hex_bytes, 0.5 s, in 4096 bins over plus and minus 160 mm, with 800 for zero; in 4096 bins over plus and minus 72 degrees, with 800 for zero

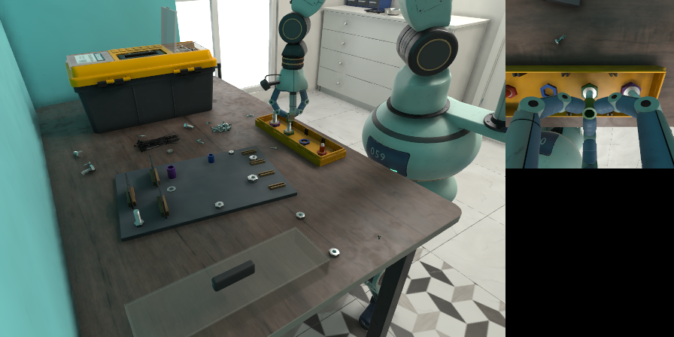R 104 395 910, -1 100 -1, -3 1 100, 13, tips 0 -15 132, 13 7 132, -12 7 132. Base. Camera 453, -1 53 85, 100 1 0

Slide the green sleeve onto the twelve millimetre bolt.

7F97FF92C800800800FFF800800800800800800800800800800800800
